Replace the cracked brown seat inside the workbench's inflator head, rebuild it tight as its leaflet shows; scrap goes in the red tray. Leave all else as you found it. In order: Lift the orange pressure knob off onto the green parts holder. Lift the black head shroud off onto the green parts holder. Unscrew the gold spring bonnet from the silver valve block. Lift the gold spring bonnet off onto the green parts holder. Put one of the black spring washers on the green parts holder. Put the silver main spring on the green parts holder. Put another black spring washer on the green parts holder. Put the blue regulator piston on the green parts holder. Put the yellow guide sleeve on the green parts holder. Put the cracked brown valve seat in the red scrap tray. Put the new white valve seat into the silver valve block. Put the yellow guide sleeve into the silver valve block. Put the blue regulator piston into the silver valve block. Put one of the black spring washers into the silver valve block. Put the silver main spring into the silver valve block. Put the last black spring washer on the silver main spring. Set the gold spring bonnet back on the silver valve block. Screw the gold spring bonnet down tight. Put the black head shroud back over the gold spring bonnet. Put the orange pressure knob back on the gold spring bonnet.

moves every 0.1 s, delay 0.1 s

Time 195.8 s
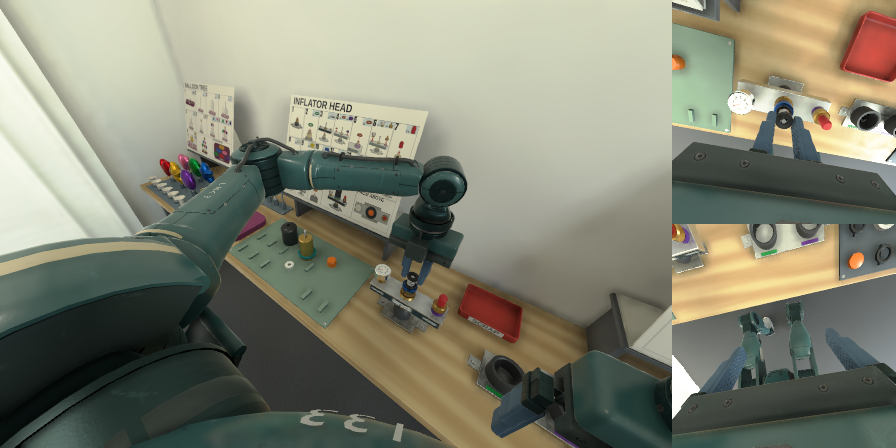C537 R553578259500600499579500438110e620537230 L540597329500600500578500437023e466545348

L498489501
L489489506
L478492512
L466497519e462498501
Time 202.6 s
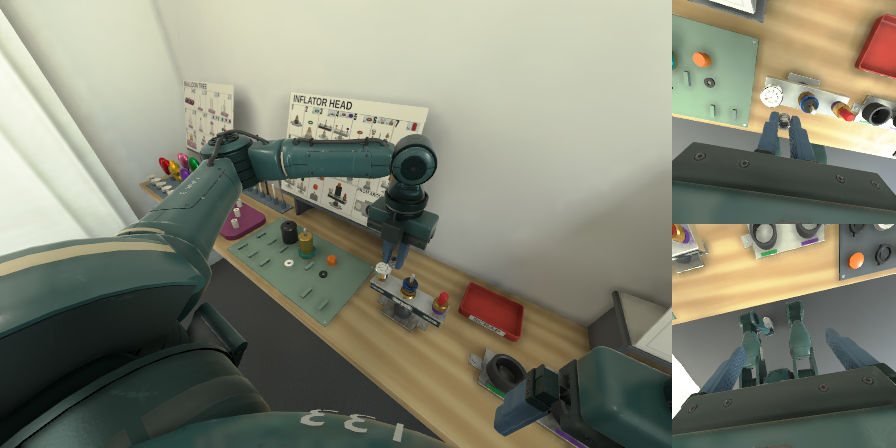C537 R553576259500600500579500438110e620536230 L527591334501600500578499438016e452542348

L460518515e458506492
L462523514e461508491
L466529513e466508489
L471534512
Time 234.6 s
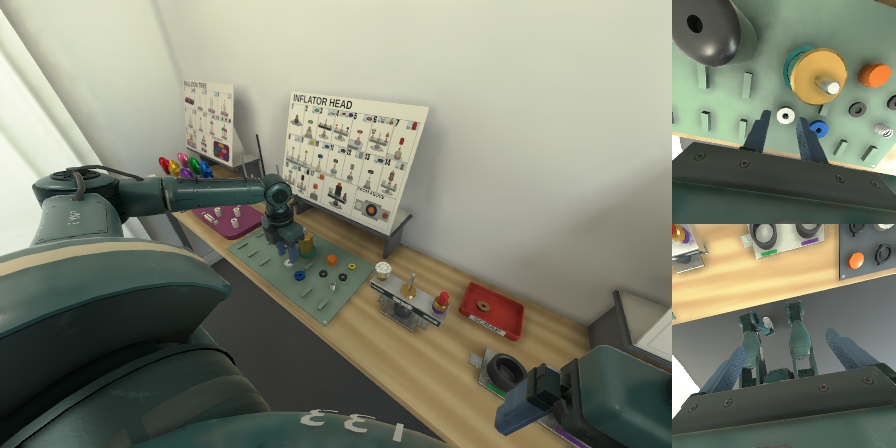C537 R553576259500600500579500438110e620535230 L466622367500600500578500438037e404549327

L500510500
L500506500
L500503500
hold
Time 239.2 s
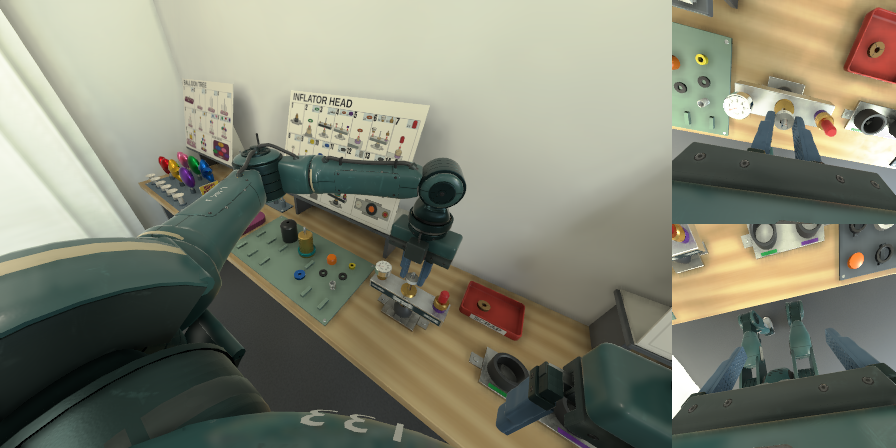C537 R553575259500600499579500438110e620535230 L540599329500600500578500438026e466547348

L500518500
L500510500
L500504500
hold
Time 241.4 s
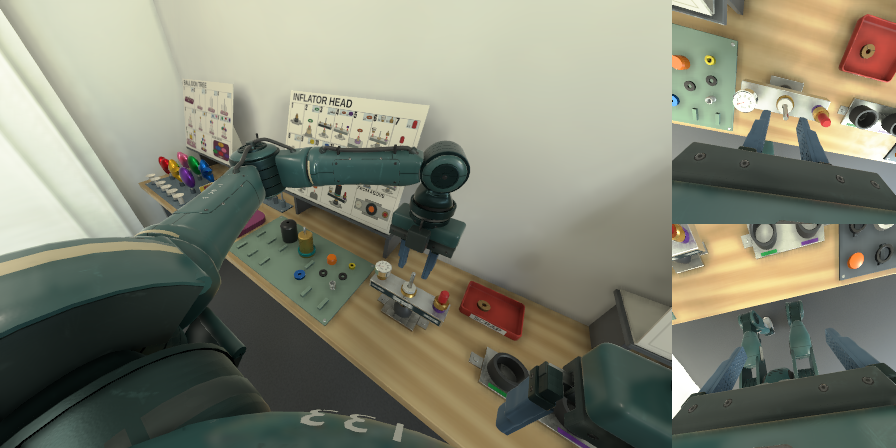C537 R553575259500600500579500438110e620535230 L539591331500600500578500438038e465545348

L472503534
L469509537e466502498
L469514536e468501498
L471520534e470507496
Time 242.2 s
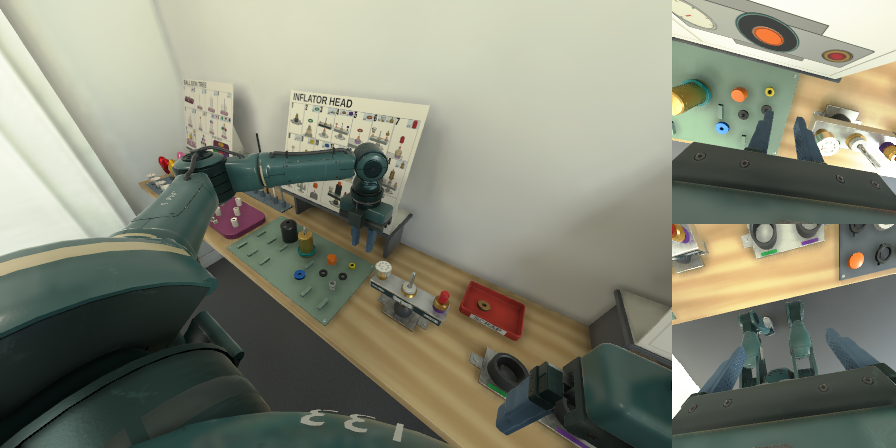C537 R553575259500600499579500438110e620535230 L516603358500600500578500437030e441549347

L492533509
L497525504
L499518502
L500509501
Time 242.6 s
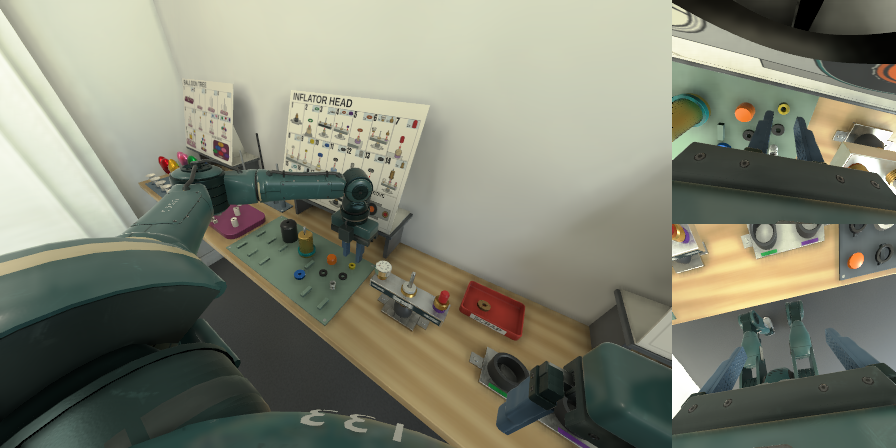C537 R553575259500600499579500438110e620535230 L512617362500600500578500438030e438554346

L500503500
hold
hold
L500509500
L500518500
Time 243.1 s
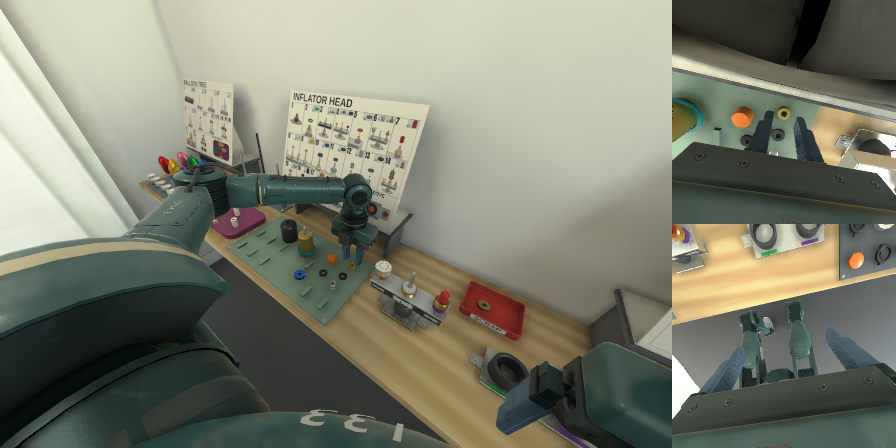C537 R553575259500600499579500438110e620535230 L512619363500600500578500437030e438555345

L500516500
L500509500
hold
L500501500
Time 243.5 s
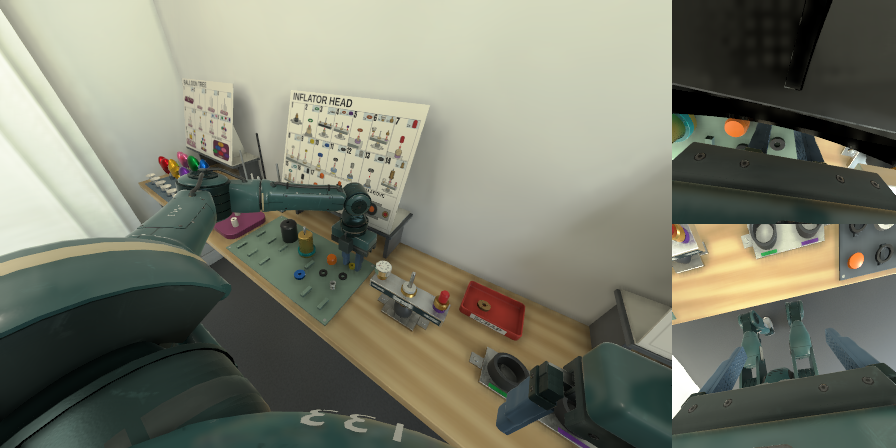C537 R553575259500600499579500438110e620535230 L512625363500600500578500437030e439557345

L500500500500500501470
hold
L500500500500500500500
hold
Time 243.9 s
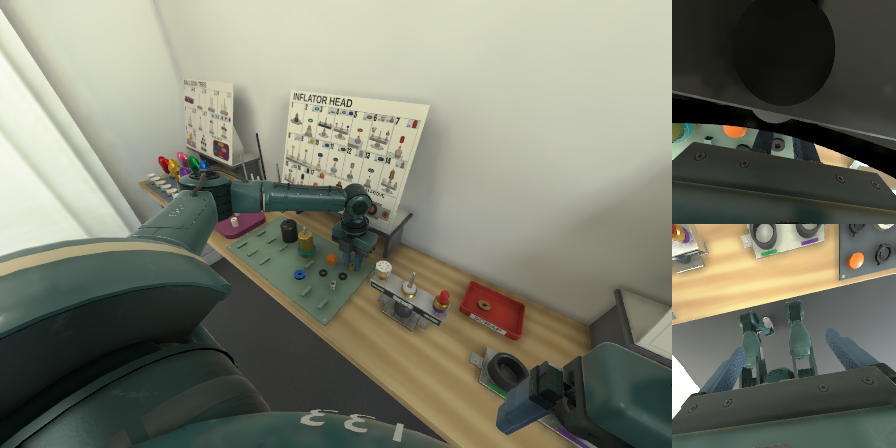C537 R553575259500600499579500438110e620535230 L512625363500600500578500437019e440557345

hold
hold
L500495500
L500489500
L501480499
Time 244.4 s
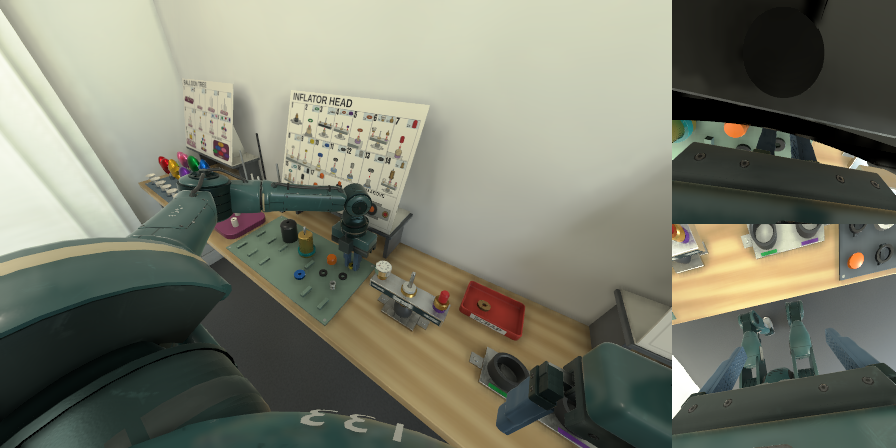C537 R553575259500600499579500438110e620535230 L512625363500600500578500437018e439557345

L502471497
L505462494
L509458489e506482503
L515459483
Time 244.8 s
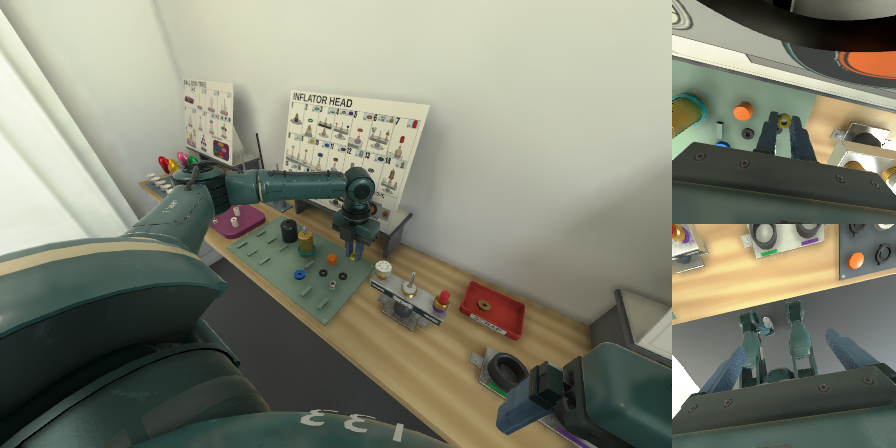C537 R553575259500600499579500438110e620535230 L513613361500600500578500438018e439553346

L519462478
L523468473
L525473469
L527479467
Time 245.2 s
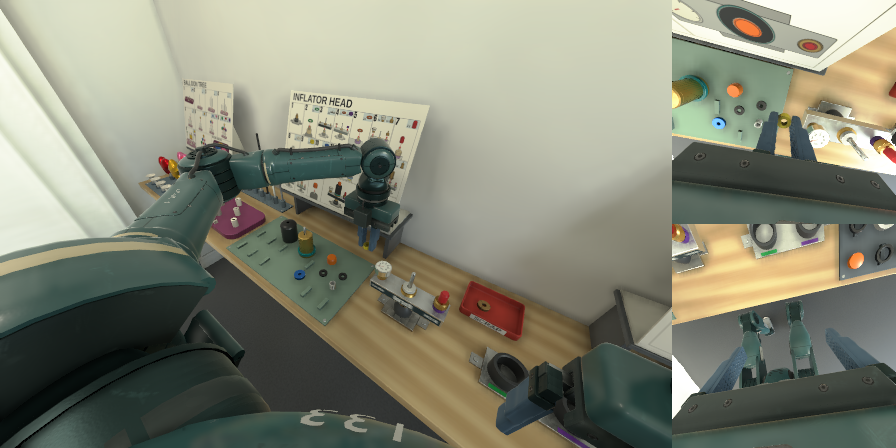C537 R553575259500600499579500438110e620535230 L521596352500600500578500438018e445547347

L529485466
L529491467
L527496468e531494499
L522501474
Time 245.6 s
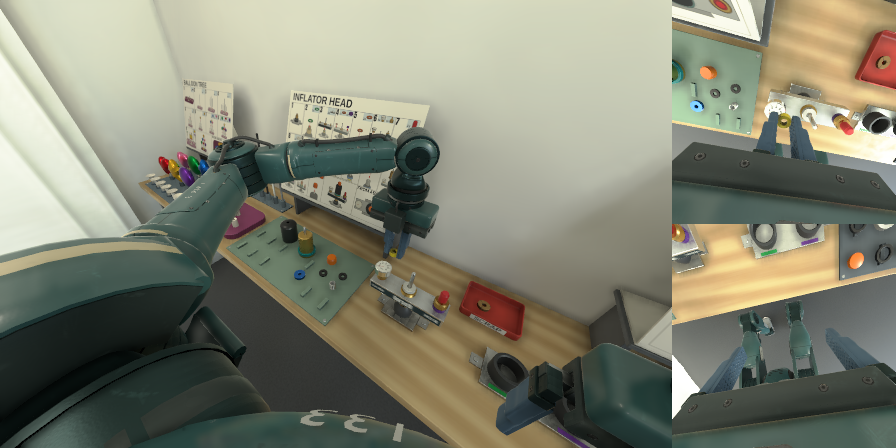C537 R553575259500600499579500438110e620535230 L533589338500600501578501438018e459545348

L516505481
L508509490
L502512497
L500510500
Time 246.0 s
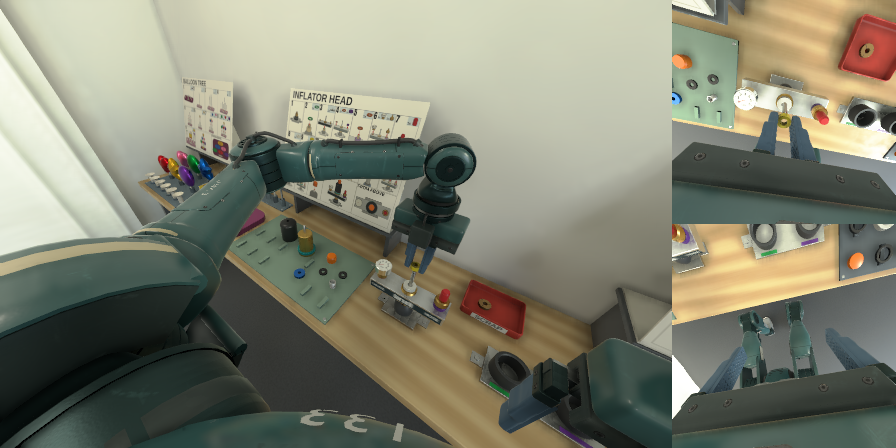C537 R553574259500600500579500438110e620534230 L540590329500600500578501438018e467543348

L500506501
hold
hold
hold
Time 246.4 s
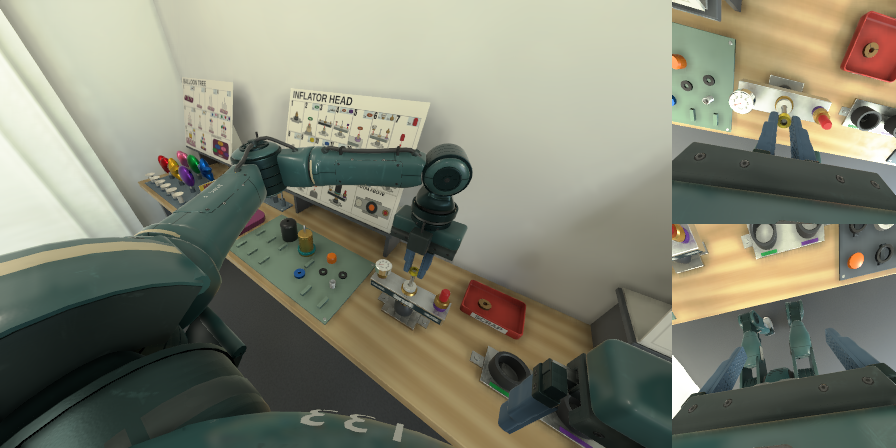C537 R553574259500600499579500438110e620534230 L540593329500600500578500438018e467545348

L500508500
L500516500
L500520500
L500520500
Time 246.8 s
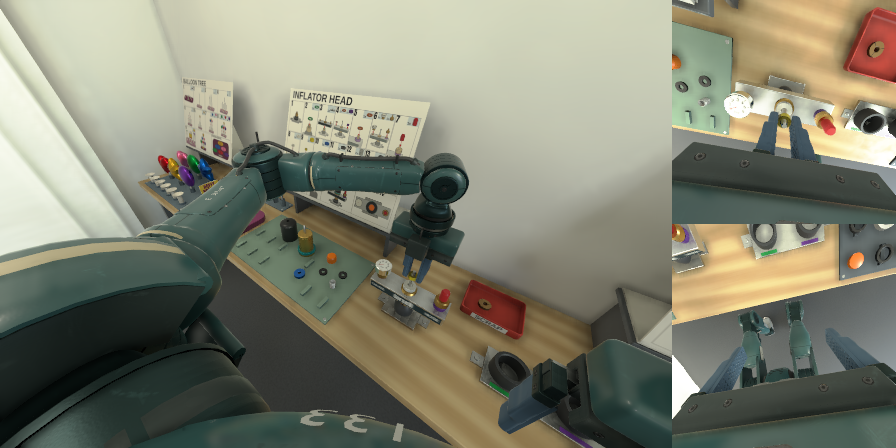C537 R553574259500600499579500438110e620534230 L540597329500600500578500438018e467546348

L500515500
L500508500
L500503500
L500501500
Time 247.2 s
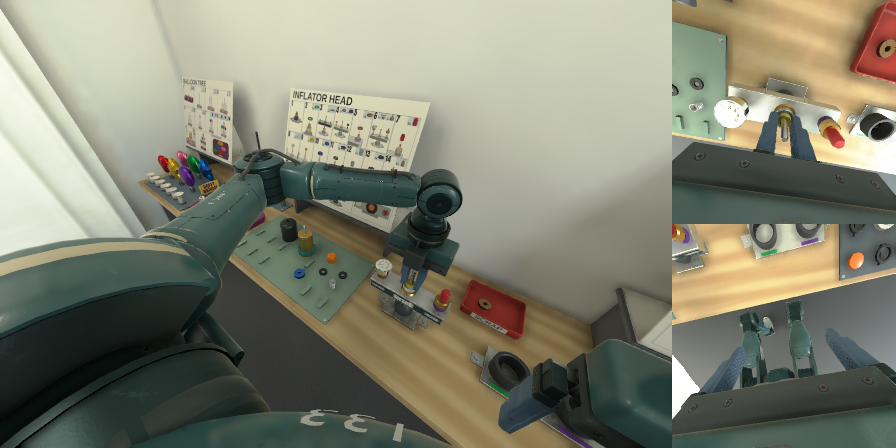C537 R553574259500600500579500438110e620534230 L540603329500600500578500438018e467550348

hold
hold
L500501500500500500512
hold
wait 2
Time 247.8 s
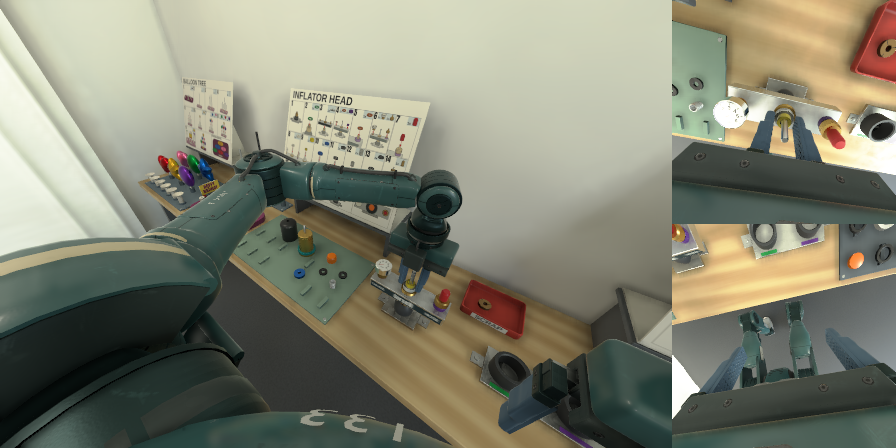C537 R553574259500600499579500438110e620534230 L540603329500600500578500438030e467550348

hold
hold
L500492500
L500482500
L500472500
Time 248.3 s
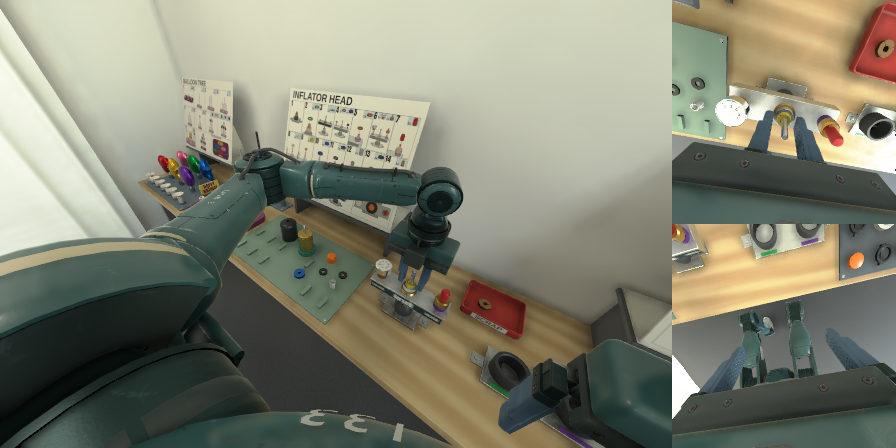C537 R553574259500600499579500438110e620534230 L540600329500600500578500438030e467549348

L498467500
L489476504
L479488509500500500511
L467496514e465496501
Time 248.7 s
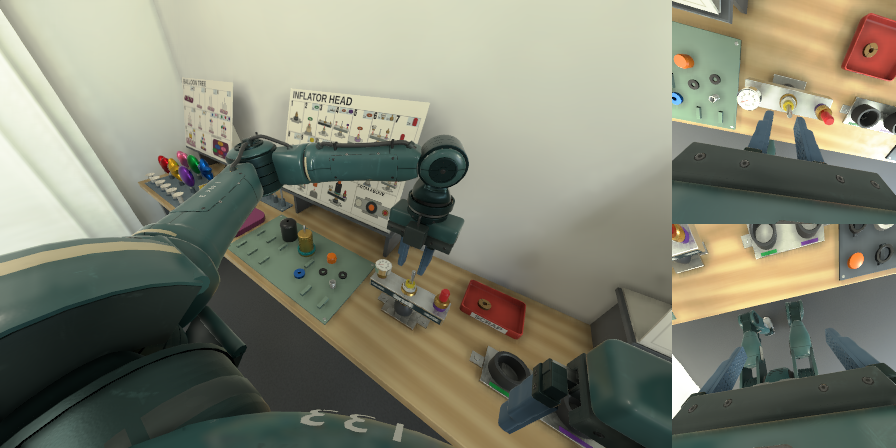C537 R553574259500600500579500438110e620534230 L537589330500600500578500438031e465544348

L458499517
L453502518
L453505518
L454507518
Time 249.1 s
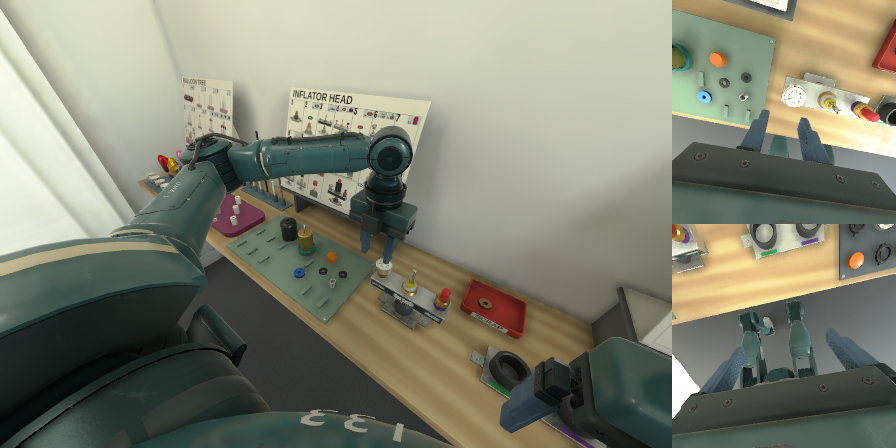C537 R553573259500600500579500438110e620534230 L519589338500600500578500438041e447543348

L455508518
L455511518
L455515518e456501480
L456518517
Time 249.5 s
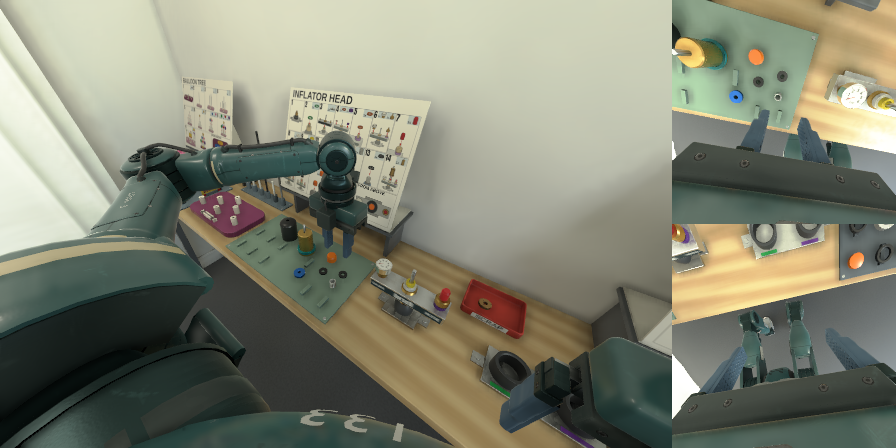C537 R553573259500600500579500438110e620534230 L499593346500600500578500438041e426546342

L459522516
L462528515
L466532514
L475533510
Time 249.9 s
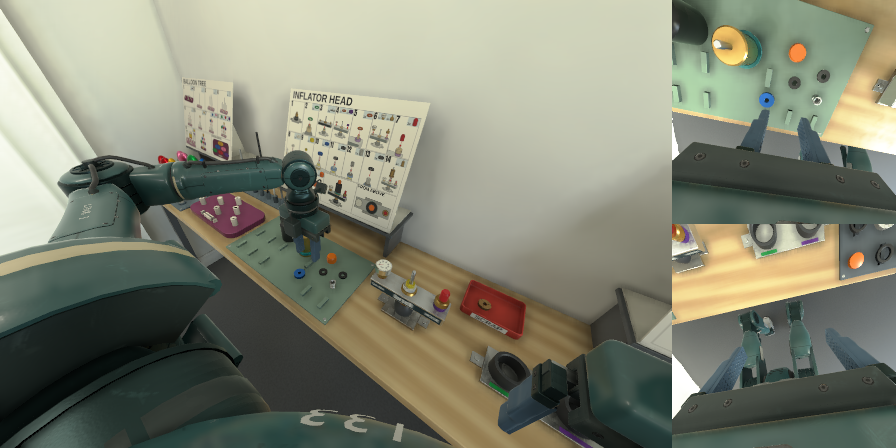C537 R553574259500600499579500438110e620534230 L482605353500600500578500437041e410548332

L485531506
L493524504
L497518502
L499509500
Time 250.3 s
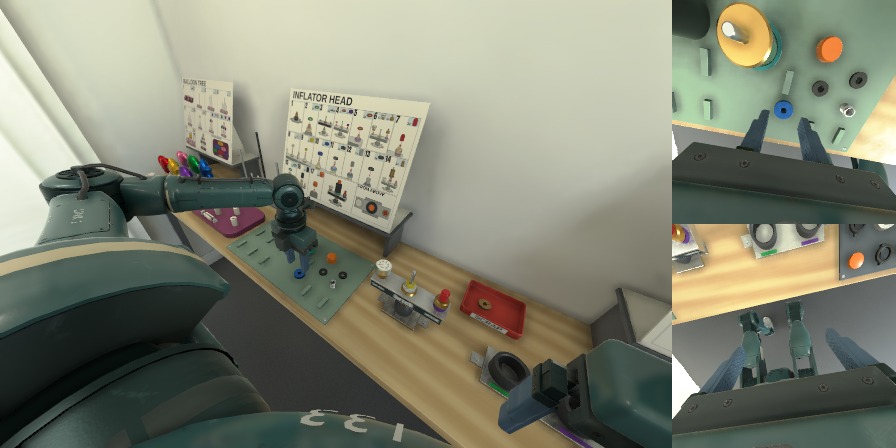C537 R553574259500600500579500438110e620534230 L476617355500600499578500437041e406549328

L500503500
hold
hold
L500509500
L500518500
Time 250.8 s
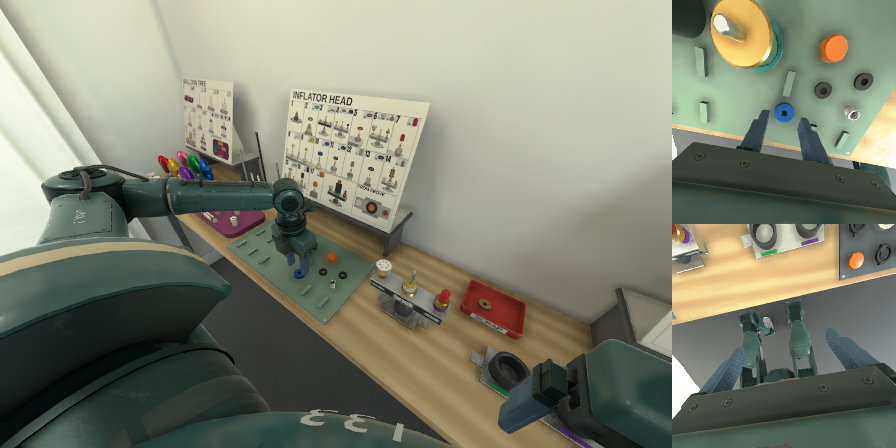C537 R553574259500600500579500438110e620534230 L476619355500600500578500437041e406549329

L500516500
L501508501
L500503500
L500501500
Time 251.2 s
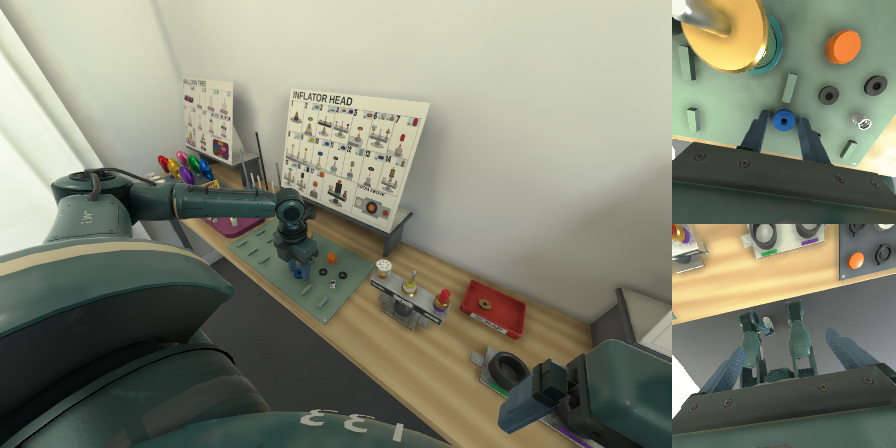C537 R553574259500600500579500438110e620534230 L476624355500600500578500437041e407550329

hold
L500500500501500500477
hold
L500500500500500500500
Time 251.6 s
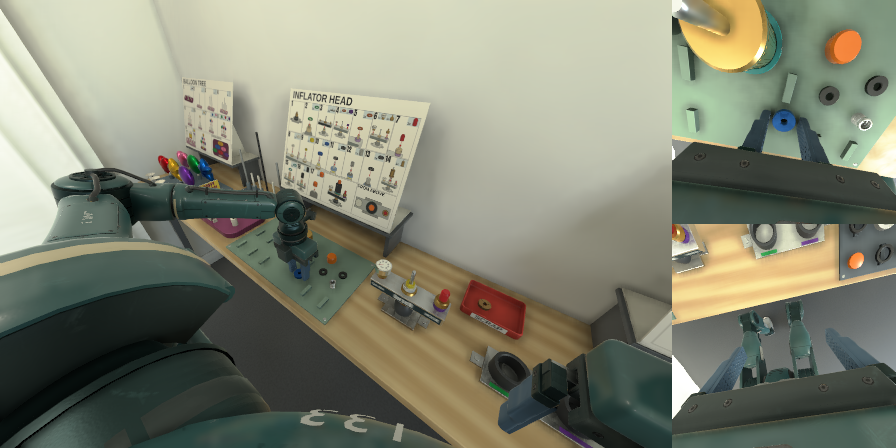C537 R553574259500600499579500438110e620534230 L476624355500600500578500437034e407551329

hold
hold
hold
L500495500
L500489500
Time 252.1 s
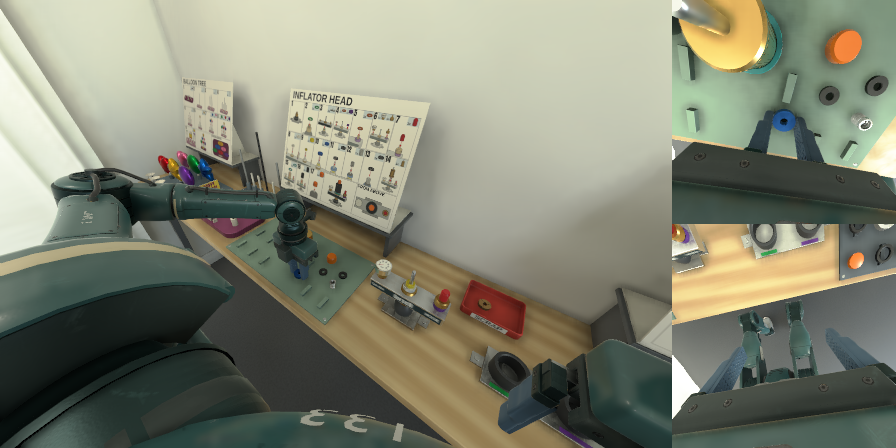C537 R553574259500600499579500438110e620534230 L476624355500600500578500438030e407551329

L502480499
L505471498
L511464495
L519460492
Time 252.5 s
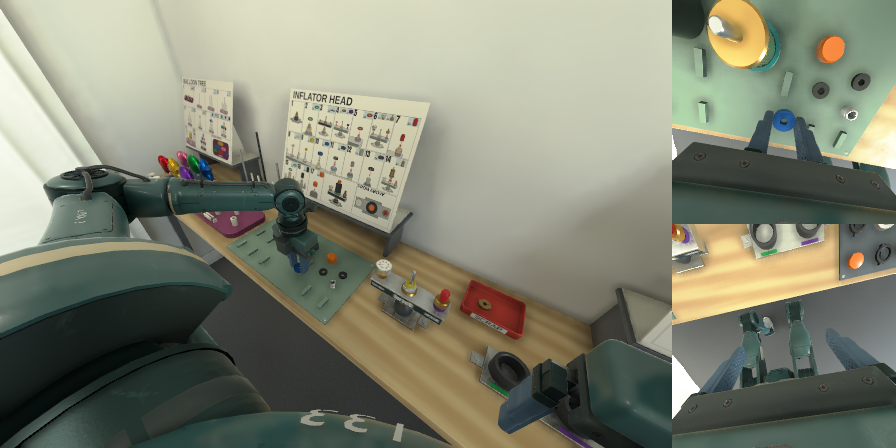C537 R553574259500600499579500438110e620534230 L477616355500600500578500438030e406549329

L527462489
L533467487499500500500e524495519
L538473485e531494522
L540478484e536494522
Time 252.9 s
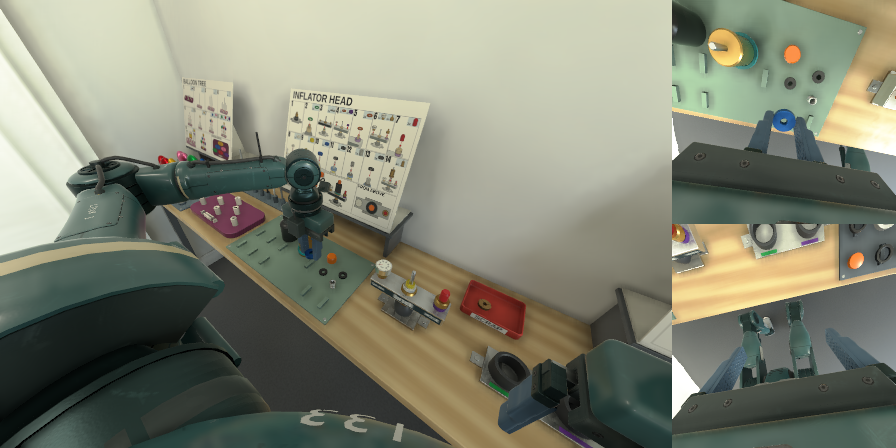C537 R553574259500600499579500438110e620534230 L487600350500600500578500438030e413548334

L542482483e539496522
L543484483e542495518
L544488483e544494516
L545490482
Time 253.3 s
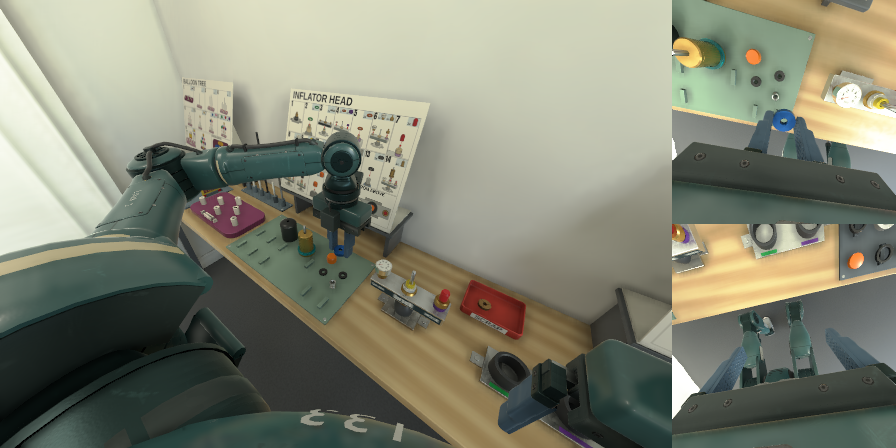C537 R553574259500600499579500438110e620534230 L505591343500600500578500438030e430545343

L545493482
L545495482
L543497483
L539499484
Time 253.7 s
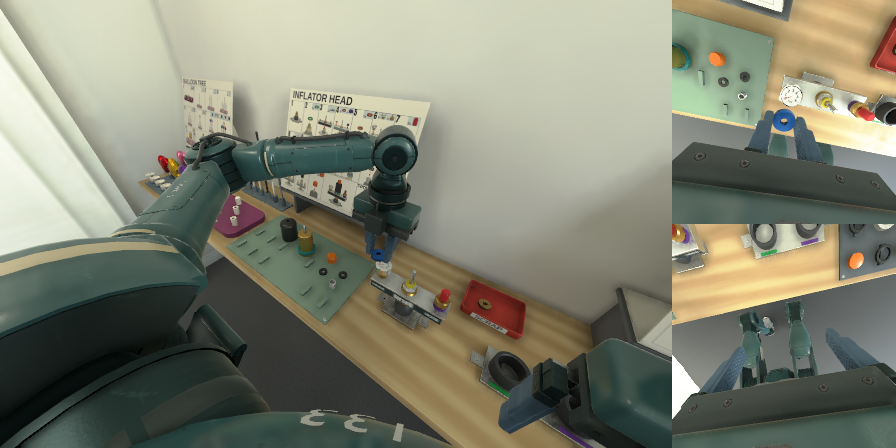C537 R553574259500600499579500438110e620534230 L525588335499600500578501438030e451543348

L532503487
L524506491
L513509496
L504512499
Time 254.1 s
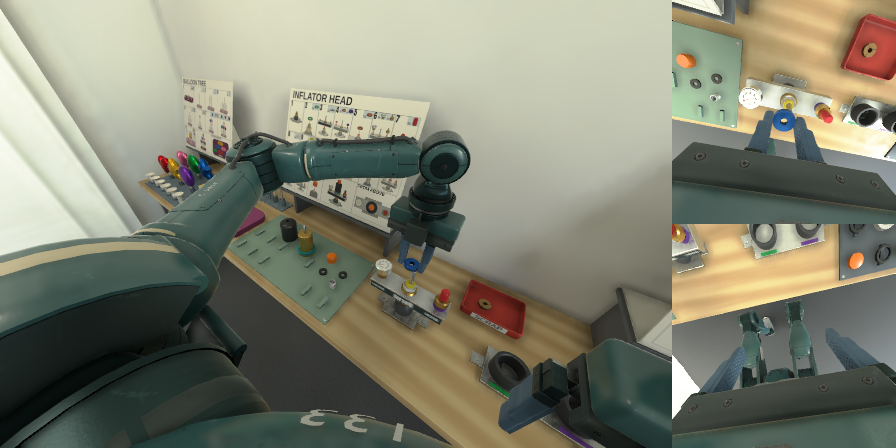C537 R553574259500600499579500438110e620534230 L539589330500600500578501438030e466544348

L500510500
L499505500
hold
hold
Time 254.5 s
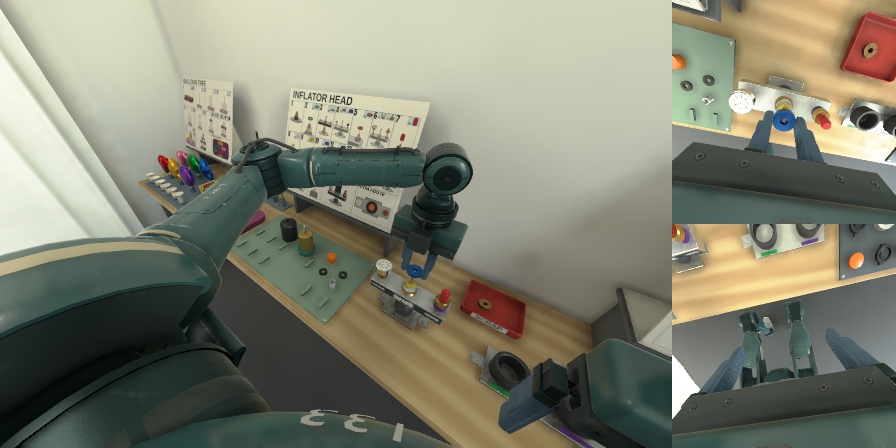C537 R553574259500600499579500438110e620534230 L540593329500600500578500438030e467545348

L500507500
L500513500
L500516500
L500515500e499504500
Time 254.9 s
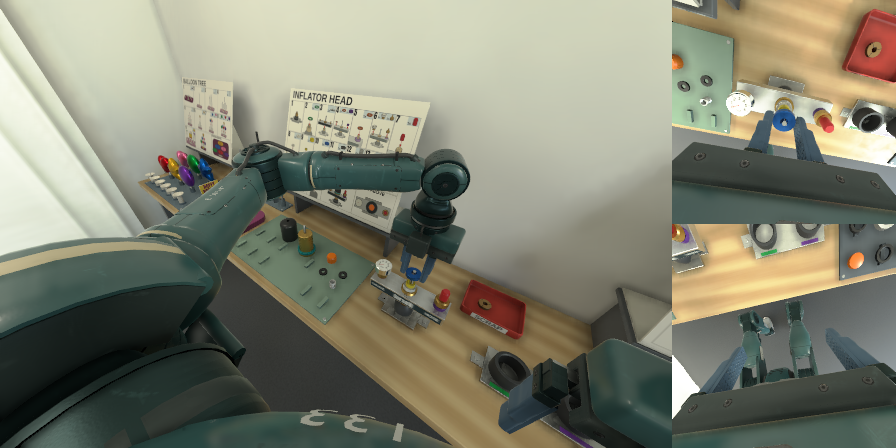C537 R553574259500600499579500438110e620534230 L540595329500600500578500438030e467547348

L500511500e500500500
L500506500e499502500
Le500501500
L500501500
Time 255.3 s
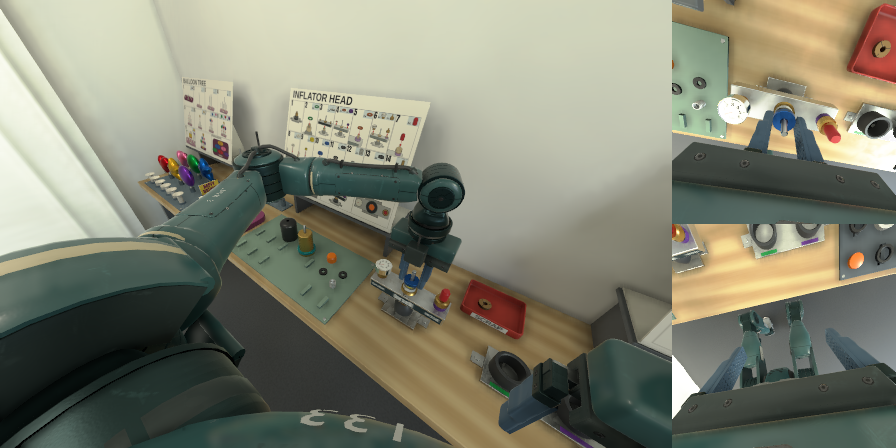C537 R553574259500600499579500438110e620534230 L540600329500600500578500438030e466548348

hold
hold
L500501500500500500511
hold
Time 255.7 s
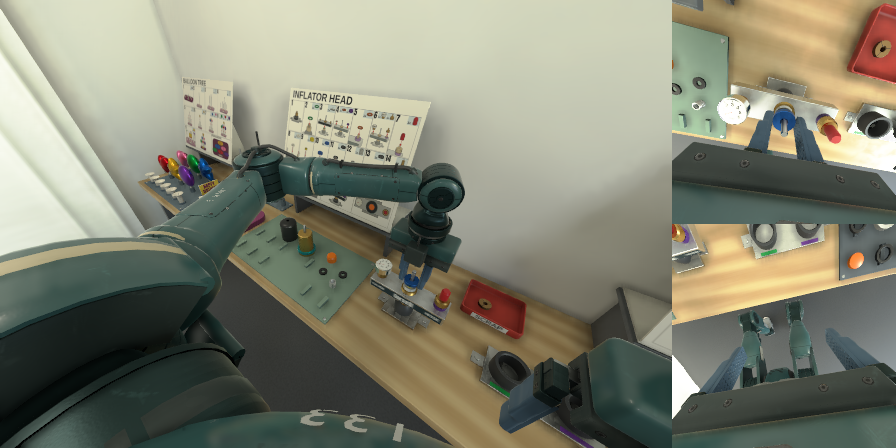C537 R553573259500600500579500438110e620534230 L540600329500600500578500438030e467548348

hold
hold
hold
hold
L500489500
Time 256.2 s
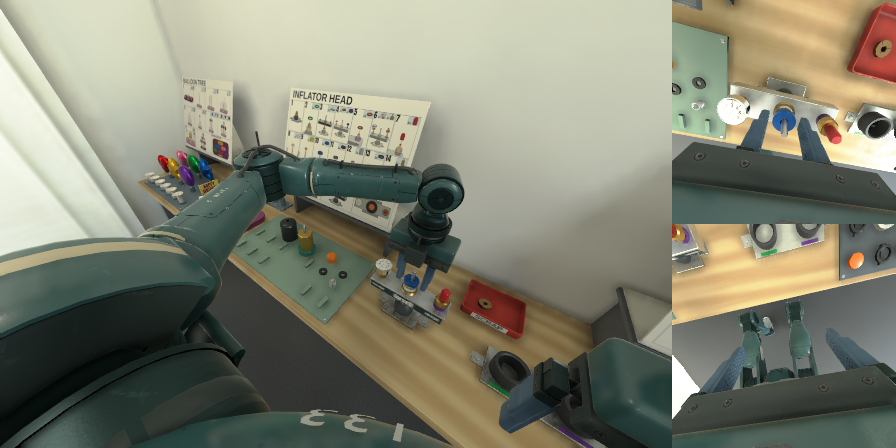C537 R553573259500600499579500438110e620534230 L540600329500600500578500438041e466548348

L498478501
L492468505
L484463511499500500494
L471470520
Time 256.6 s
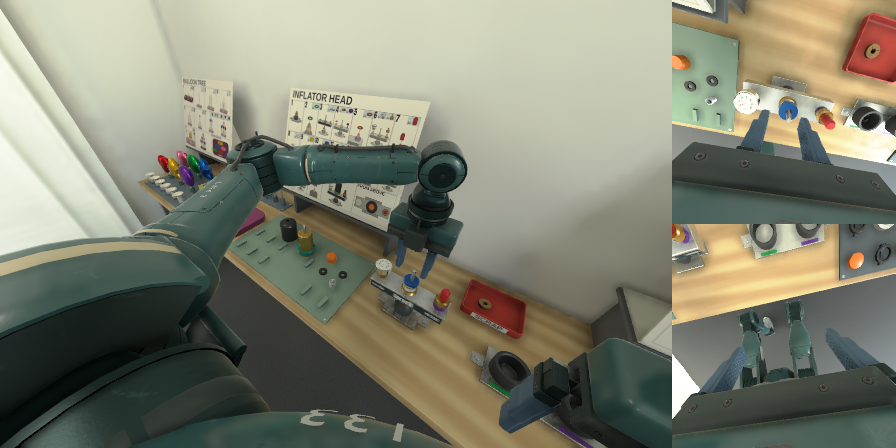C537 R553573259500600500579500438110e620534230 L538590331500600500578500438041e465544348

L461483527
L457499530
L458513529e456506495
L462525527e459508493
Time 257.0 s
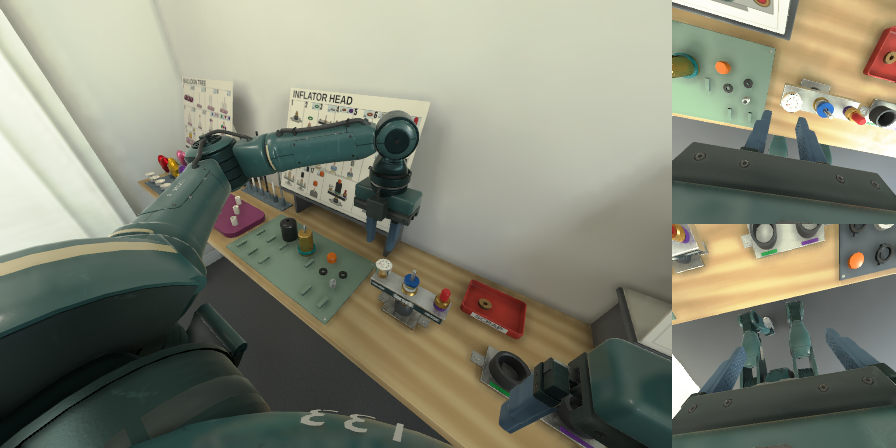C537 R553573259500600500579500438110e620534230 L521585342500600499578499438035e449543348

L466535524
L473543519501500501500
L480547515
L487545509
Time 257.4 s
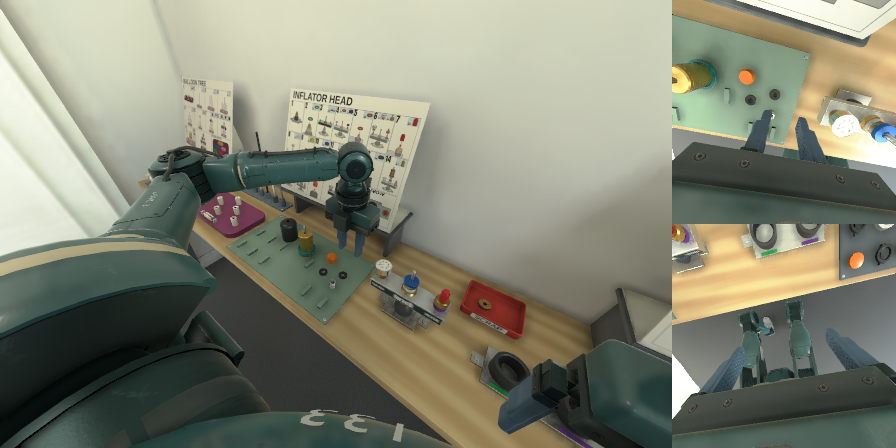C537 R553574259500600499579500438110e620534230 L508601352500600500578500437035e434548345

L493539505
L497529503
L499520501
L500510500
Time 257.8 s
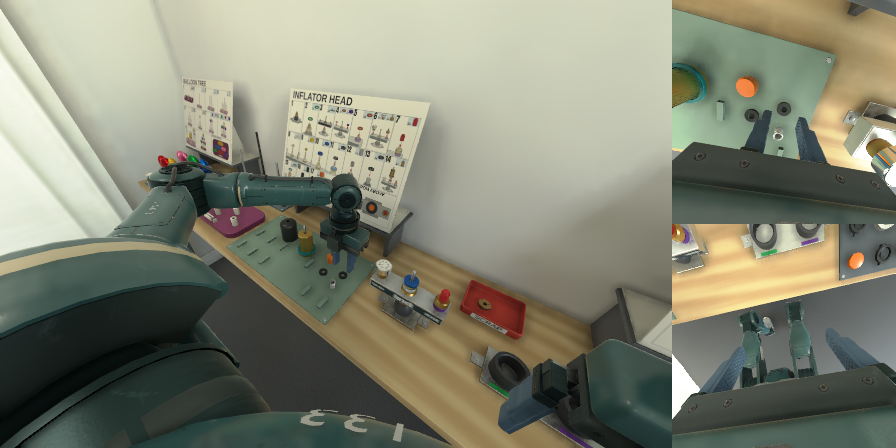C537 R553574259500600499579500438110e620534230 L505617354500600500578500437035e431554343

hold
L500500500
hold
L500502500
L500510500
L500517500
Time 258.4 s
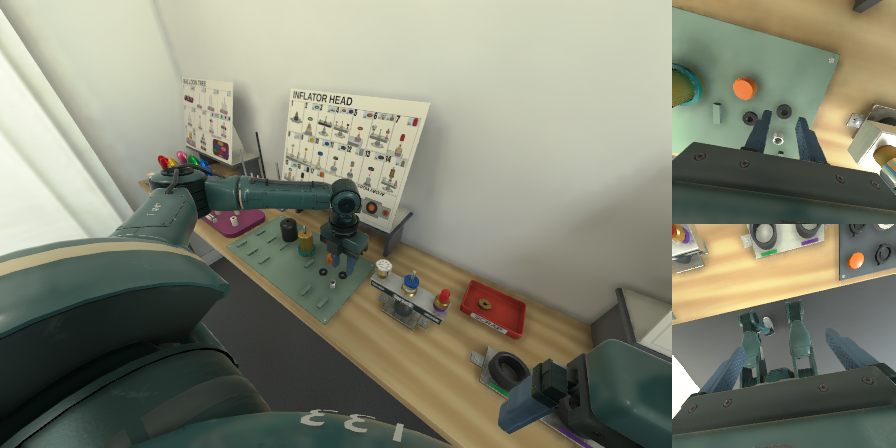C537 R553574259500600500579500438110e620534230 L505618354500600500578500437035e431555343

L500515500
L500509500
L500504501
hold
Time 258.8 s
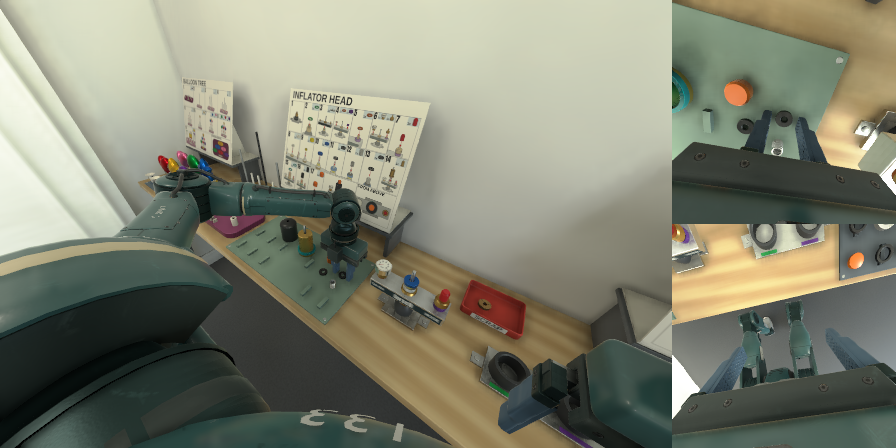C537 R553574259500600499579500438110e620534230 L505624354500600500578500437035e431557343

hold
L500500499500500500465
hold
L500500500
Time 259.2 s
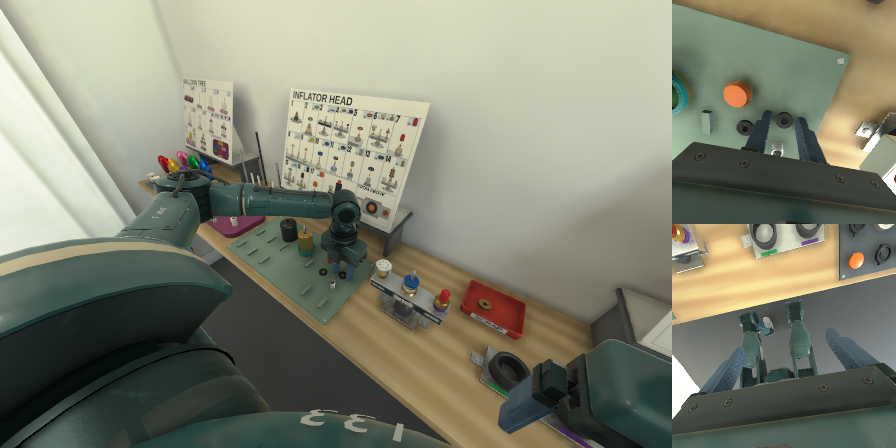C537 R553574259500600499579500438110e620534230 L505625354500600500578500437030e431557343

hold
hold
hold
L500495500e500494501
L500489500
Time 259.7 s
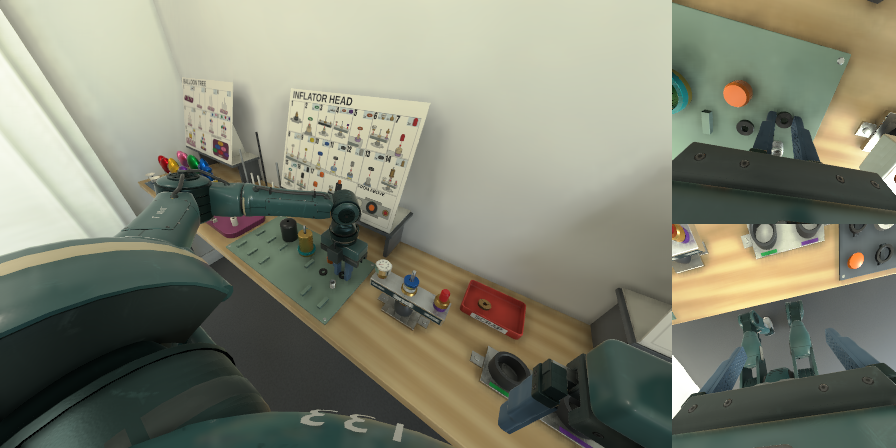C537 R553574259500600499579500438110e620534230 L505625354500600500578500437023e431557343

L501479499
L502471498
L507463496
L512459491
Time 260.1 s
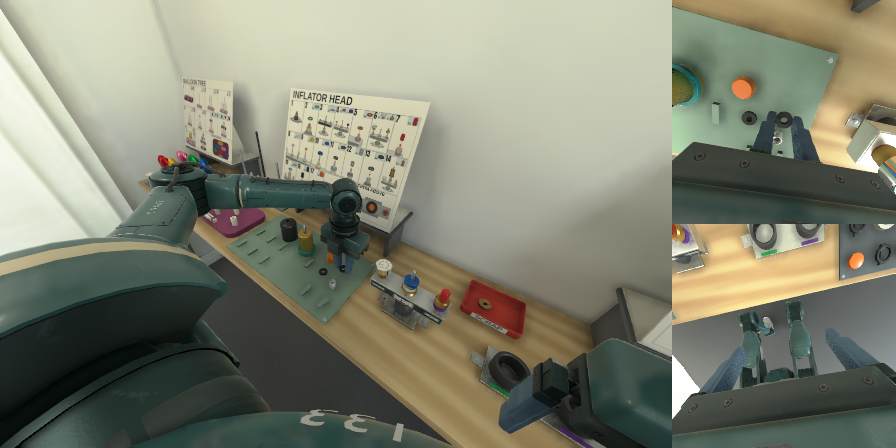C537 R553574259500600499579500438110e620534230 L506616354500600500578500438023e431553343

L518459487
L522462484
L528468481
L532473478e533488508
